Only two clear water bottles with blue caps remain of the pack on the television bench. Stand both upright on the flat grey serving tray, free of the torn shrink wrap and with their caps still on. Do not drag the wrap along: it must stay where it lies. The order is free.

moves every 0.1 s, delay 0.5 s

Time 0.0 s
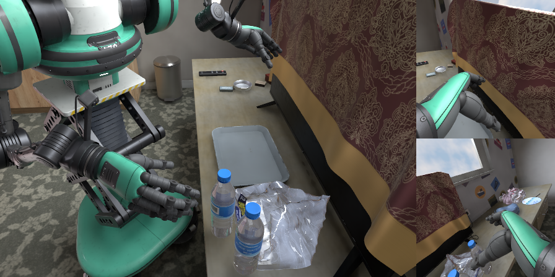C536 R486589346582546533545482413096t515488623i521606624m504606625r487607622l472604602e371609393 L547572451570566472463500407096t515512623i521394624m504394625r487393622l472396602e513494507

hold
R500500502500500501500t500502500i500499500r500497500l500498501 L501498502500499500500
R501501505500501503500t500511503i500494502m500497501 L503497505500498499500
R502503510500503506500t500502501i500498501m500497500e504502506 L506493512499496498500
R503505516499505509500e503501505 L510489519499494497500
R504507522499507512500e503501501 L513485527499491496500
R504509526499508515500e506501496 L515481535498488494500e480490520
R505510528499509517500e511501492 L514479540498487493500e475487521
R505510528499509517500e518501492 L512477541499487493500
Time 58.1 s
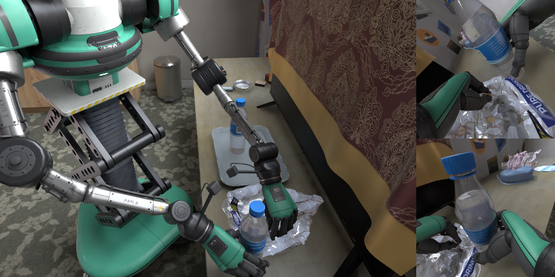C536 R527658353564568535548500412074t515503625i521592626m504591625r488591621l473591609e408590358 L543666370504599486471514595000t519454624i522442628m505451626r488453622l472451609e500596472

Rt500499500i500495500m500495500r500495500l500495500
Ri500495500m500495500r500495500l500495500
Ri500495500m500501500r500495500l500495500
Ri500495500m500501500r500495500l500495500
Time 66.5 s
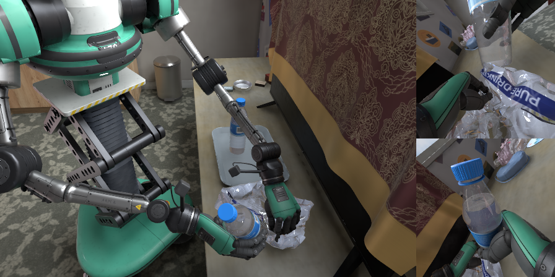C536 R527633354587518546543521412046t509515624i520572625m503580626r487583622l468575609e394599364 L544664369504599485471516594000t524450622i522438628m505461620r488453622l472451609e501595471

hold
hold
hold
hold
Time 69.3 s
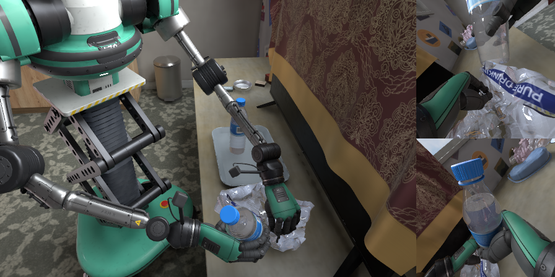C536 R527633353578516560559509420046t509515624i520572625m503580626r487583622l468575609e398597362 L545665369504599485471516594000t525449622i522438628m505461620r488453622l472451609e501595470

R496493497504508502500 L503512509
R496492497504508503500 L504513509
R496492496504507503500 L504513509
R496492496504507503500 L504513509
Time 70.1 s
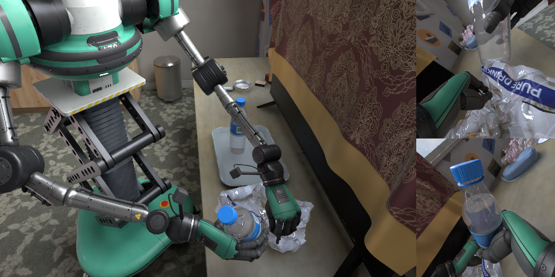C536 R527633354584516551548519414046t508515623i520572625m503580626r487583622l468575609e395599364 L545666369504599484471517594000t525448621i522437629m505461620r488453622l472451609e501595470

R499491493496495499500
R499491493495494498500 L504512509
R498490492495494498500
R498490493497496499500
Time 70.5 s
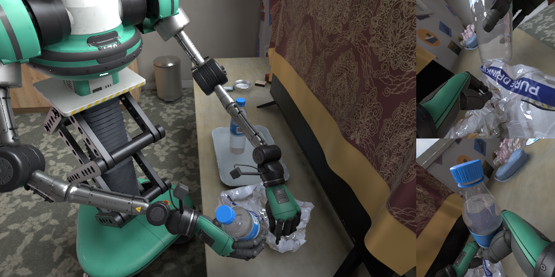C536 R527634354587516547543522413046t508515623i520572625m503580626r487583622l468576609e394600366 L545667369504599484471517594000t525448621i522437629m505461620r488453622l472451609e501595470

hold
hold
hold
R497490494
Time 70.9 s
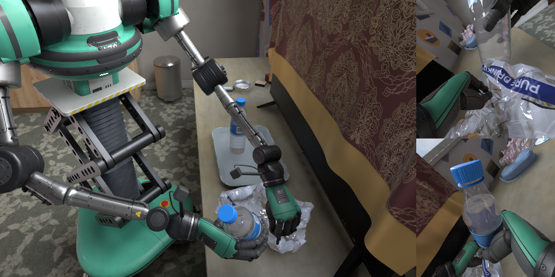C536 R527633354583517553550516415046t508515623i520572625m503580626r487583622l468576609e395598364 L545667369504599484471516594000t525448621i523437629m505461620r488453622l472451609e501595470

R497489494
R497488493
R497488493
R496488493
R496488493
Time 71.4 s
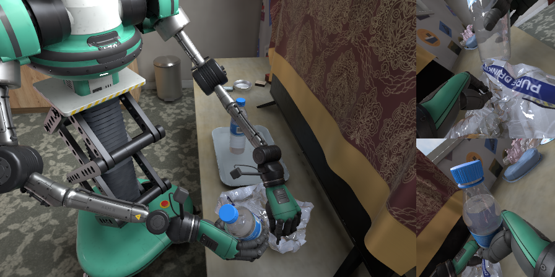C536 R527633354583517554552515416046t508515623i520572625m503580626r487583622l467576609e395598363 L545667369504599484471517594000t525448621i523437629m505461620r488453622l472451609e501595470

R496488493
R497488493
R497488493
R497488493
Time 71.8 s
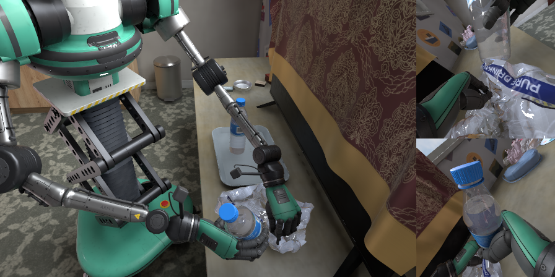C536 R527632353583517554552515416046t508515623i520572625m503580626r487583622l467576609e395597362 L545667369504599484471517594000t526447621i523436629m505461620r488453622l472451609e501595470

R496488493
hold
hold
Rm501490497r500494499l506497500
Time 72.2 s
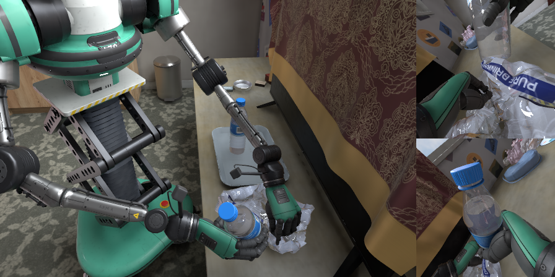C536 R526632353583517554552515416045t508515623i520571625m503580626r487583622l467576609e394597361 L545667369504599483471517594000t526447621i523436629m505461620r488453622l472451609e501595470

hold
hold
hold
hold
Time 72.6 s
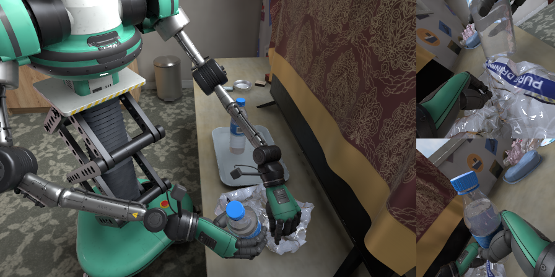C536 R526630353583517554552515416041t510517623i520569624m504575625r487581622l467578609e394596361 L545668370504599484471516594000t526447621i522436629m505461620r488453622l472451609e501595469

R497494494498500501500
R497495494497500501500 L504508508
R496496494497500502500 L505508508
R496497494496501503500 L505508508
R496498493495501504500 L505508508
R496499494494500504500 L506507509
R495500493494500504500 L507506509
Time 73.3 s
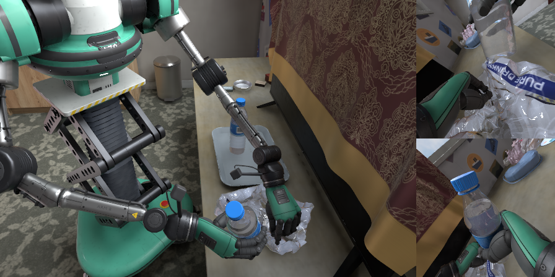C536 R526630353582517554552515416041t510517623i520569624m504575625r487581622l470579609e394596360 L545668370504599484471516594000t526447621i522436629m505462620r488453622l472451609e501595469

R495503493493501505500 L508506509
R496505494492501506500 L508506509
R497506495492501507500 L509505509
R496508494491501507500 L509503508
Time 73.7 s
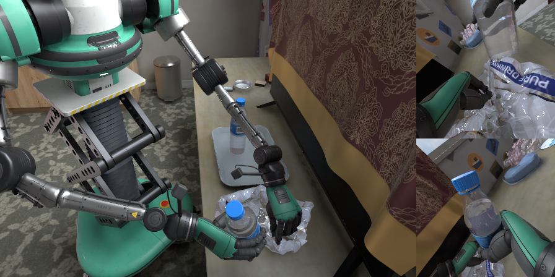C536 R526632353582522553552513415041t511517623i520569624m505575625r487581622l470578609e394595359 L546668370504599485471516594000t526447621i522436629m505462620r488453622l472451609e501594469

R497509495491501507500 L509502508
R498511496491501508500 L509502508
R499511497491501508500e507491490 L509501507
R499512497490501508500e508492492 L509500507
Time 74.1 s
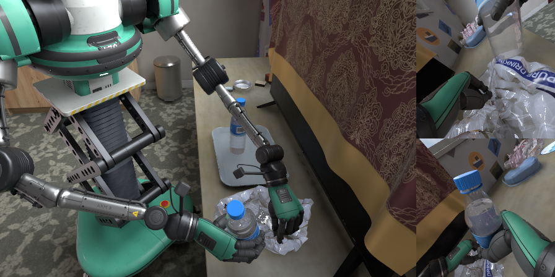C536 R526635353580530552551509415041t512516624i520569624m505575625r487580622l471578609e394594358 L548668371504599485471515595000t526447621i522436629m505462620r488453622l472451609e502594469

R500513498491501507500e509493494 L509500507
R501513498491501507500e510494496 L509500506
R501513498491501507500 L508500506
R500512498492501507500 L507499505
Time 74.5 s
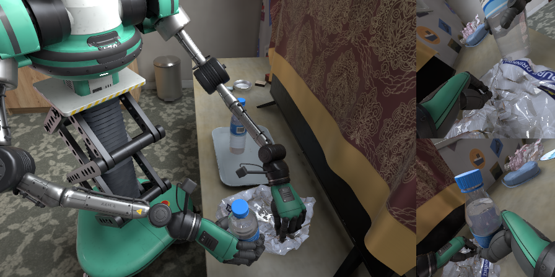C536 R526640353578540548551505414041t513516624i520569624m505575625r487580622l472577609e397593357 L550668372504599486471515595000t526447621i522436629m505462620r488453622l472451609e502593469

R500511497 L507498505
R499511496 L507498505
R498510496t502536489r501495499l500498500
R497508495 L506499504
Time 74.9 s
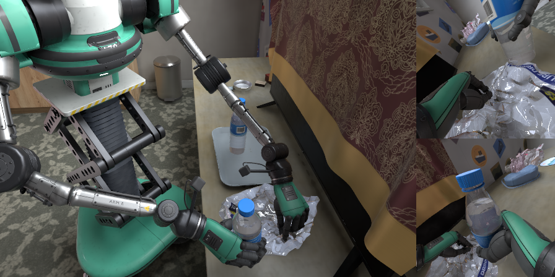C536 R528645355575549544551500414041t514516624i520569624m505575625r487580622l472577609e401593358 L552668373504599486471515595000t526447621i522436629m505462620r488453622l472451609e503592469

R496506495
R496505495 L505498503
hold
hold
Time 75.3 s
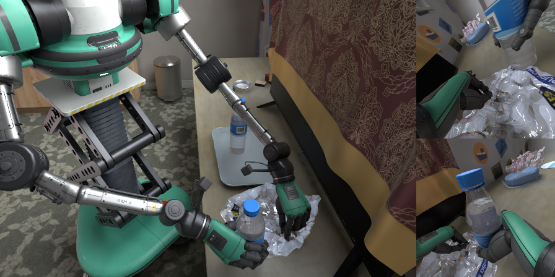C536 R530649356573553543551499414041t515516624i520569624m505575625r487580622l472577609e404594361 L553668374504599486471514595000t526447621i522436629m505462620r488453622l472451609e503592469

R495503494
hold
hold
R495500495t501536490
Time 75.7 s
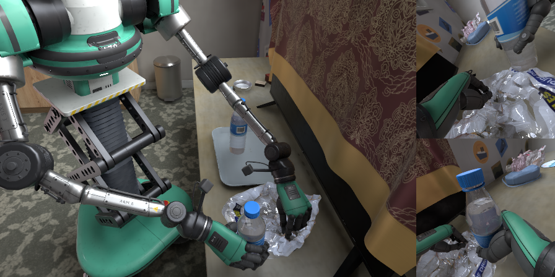C536 R530650356573553543551499414041t515516624i520569624m506575625r488580621l472577609e404595362 L554668374504599486471514595000t526447621i522436629m505462620r488453622l472451609e504592468

R495498495 L504497504
R495496494 L505497504
R495496494 L505497504
R495496493
R494496493
R493498492 L505498504
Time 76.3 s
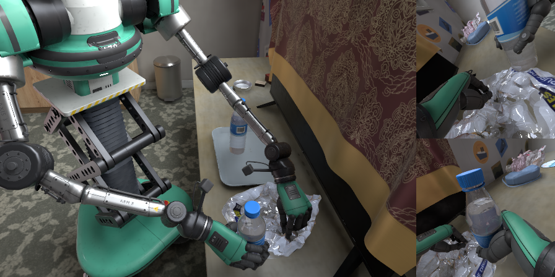C536 R530650356573553543551499414041t514516624i520569624m506575625r488580621l472577609e404594361 L554668374504599486471514595000t526447621i522436629m505462620r488453622l472451609e504592469

R492500492 L505497504
R491502491
R491502490t500536490i500485496l501498500 L505498504
R490503490 L506498505
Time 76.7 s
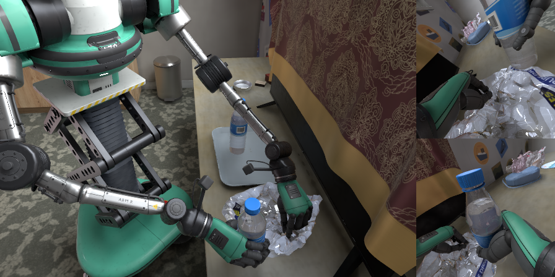C536 R530647356573553543551499414041t514516624i520569624m506575625r488580621l472577609e403593359 L554667374504599486471514595000t526447621i522436629m505462620r488453622l472451609e504592469

R490502490
R490503490 L507498506
R490502489
R490503489 L507498506
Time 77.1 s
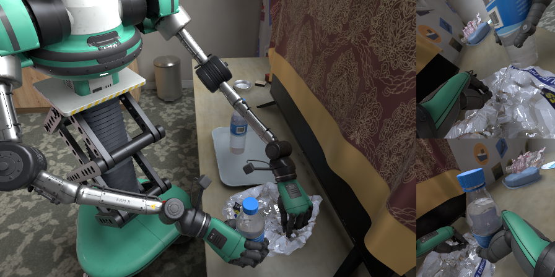C536 R529647356574552543551499414041t514516624i521569624m506575625r488580621l472577609e402593359 L554667374504599486471514595000t526447621i522436629m505462620r488453622l472451609e504592469

R489503489
R489503489 L508498506
R489503489t504537489
hold
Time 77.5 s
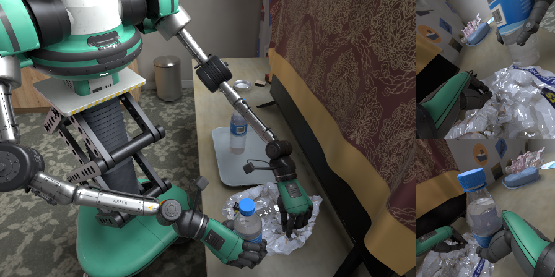C536 R528647355574552543551499414041t514516624i521569624m506575625r488580621l473577609e401593358 L554666374504599486472514595000t526447621i523436629m505462620r488453622l472451609e504592469

hold
hold
R491503489l500498500
L509498507
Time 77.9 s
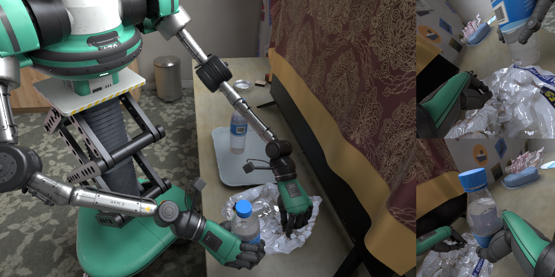C536 R527646354574551544551499414042t516516624i521569624m506576626r488580621l473576609e399593358 L554666374504599486472514595000t526447621i523436629m505462620r488453622l472451609e504592469

R490503488
R490504488 L510498507
R489504488 L510498508
R489504488 L510498508
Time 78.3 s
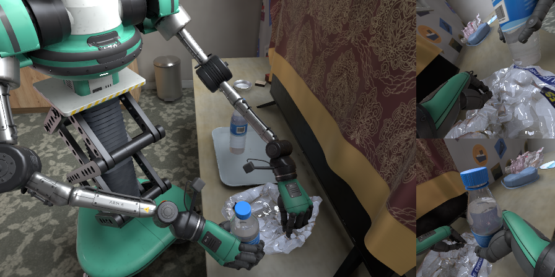C536 R526647354574551544551499414042t518516624i522570624m506576626r488579621l473575609e399594358 L554666374504599486472514595000t526447621i523436629m505462620r488453622l472451609e504592469

R489504488 L510498508
R489504488495501506500l500498500 L511498508
R488504488495496506500
R488504488495490506500 L511498509
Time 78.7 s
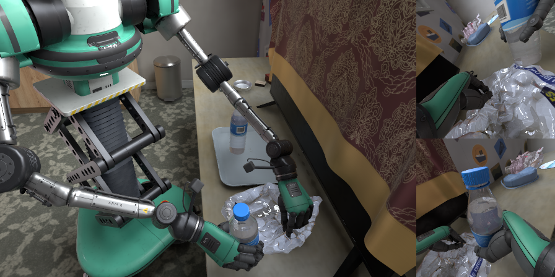C536 R526647354574551544551499414043t520515624i522570624m506576626r488579621l473574609e399594358 L554665374503599486472514595000t526447621i523436629m505462620r488453622l472451609e504592470

R489504487495487505500
R489504488495486505500 L511498508
R489503489495486506500
R491502490496488506500
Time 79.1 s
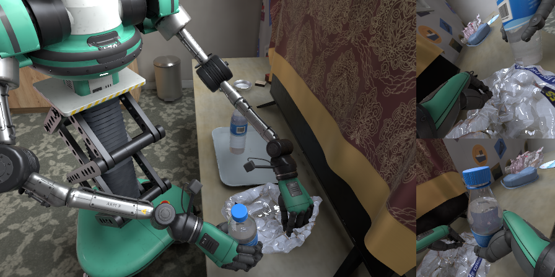C536 R525647354573551546554499416043t521515624i522570624m506577626r488579621l473573609e398593357 L554665374503599486472514595000t527447621i523436629m505462620r488453622l472451609e504592470

R492503490496494505500
R493503491496499505500
R493503492496506505500
R494503491497512505500
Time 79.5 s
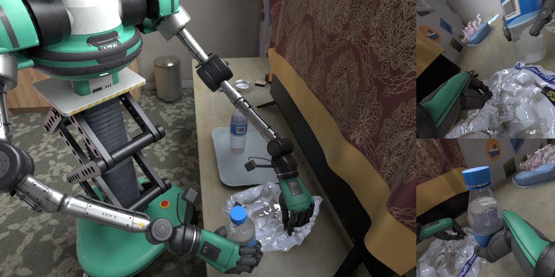C536 R523647354562551559570497429043t520516624i522570624m506577626r488580621l473573609e401587352 L555665375504599486472514595000t527447621i523436629m505462620r488453622l472451609e505592470

R494504492497517505500
R494503491497519505500e487509505
R494503492496520506500e489510507
R495503491496520505500e492511510
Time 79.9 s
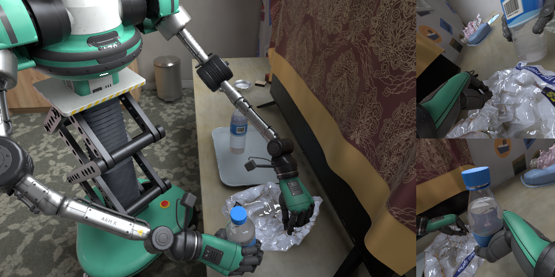C536 R523647353560552561572497431043t519516624i522571624m506578626r488580621l473574609e402586351 L555665375504599486472514595000t527447621i523436629m505462620r488453622l472451609e505592470

R494503492497520505500e495511512
R494502491497519504500e497510512
R493503491497516504500
R493503491497512505500
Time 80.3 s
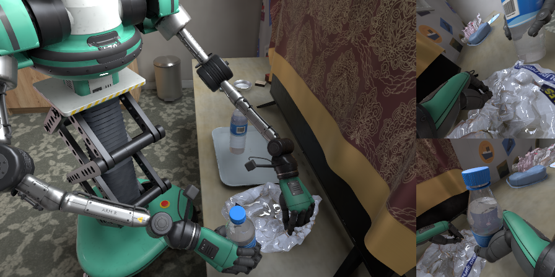C536 R524647352572552545554499416043t520516624i522570624m506577626r488580621l473574609e398592356 L555665375504599486472514595000t527447621i523436629m505462620r488453622l472451609e505591470

R493502491496508505500
R492503492496503505500
R492503492496497504500
R492502492496491504500t496537489
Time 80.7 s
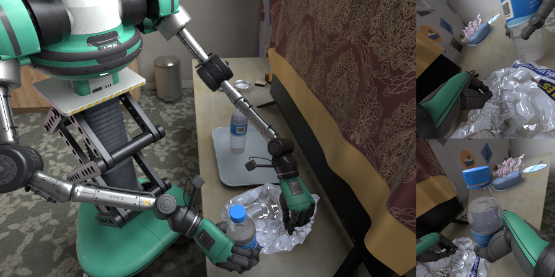C536 R525647351581552528532500405043t521515624i522570624m506577626r488579621l473573609e397598364 L556665375504599486472514595000t527447621i523436629m505462620r488453622l472451609e505592470

R492503492496488504500
R492503493497487504500
R492502493497489504500
R493502493497493504500
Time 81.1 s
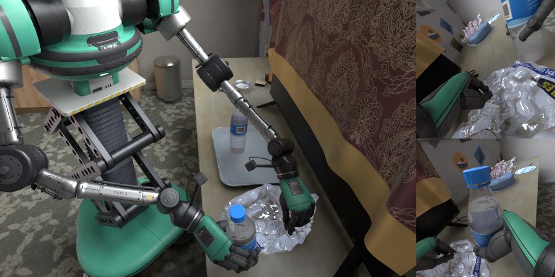C536 R525647351581552526530500405043t521515624i522570624m506576626r488579621l473573609e397599364 L556665375504599486471514595000t526447621i523436629m505462620r488453622l472451609e505592470

R493502492497497504500
hold
Rt496537489l500498500
R493503494
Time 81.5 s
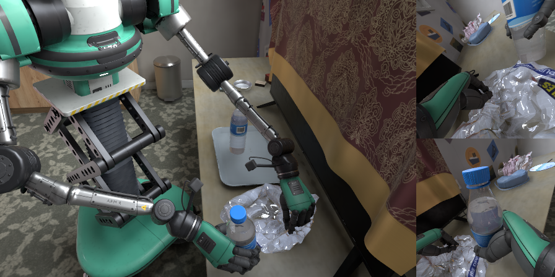C536 R524647352575552540547499412043t520515624i522570624m506577626r488579621l473573609e397595359 L556665375504599486471514595000t526447621i523436629m505462620r488453622l472451609e505592470

R493503493
R492503492 L507499505
R491503492 L508499506
R491503491 L509498506
R490503490 L509498507
